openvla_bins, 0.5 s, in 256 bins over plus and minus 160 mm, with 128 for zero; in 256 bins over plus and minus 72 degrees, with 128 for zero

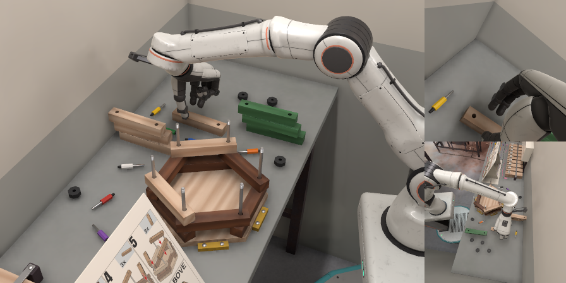R -61 -100 1506, 0 76 65, 47 -58 67, 45, tips 22 33 176, 33 99 178, 8 100 178, -14 57 94, -30 55 84. Base. Camera 969, 0 -76 -65

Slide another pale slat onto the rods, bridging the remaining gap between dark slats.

128 146 143 128 128 128 62 129 133 128 128 122 128 128 122 128 128 128 128 128 128 128 128 128 128
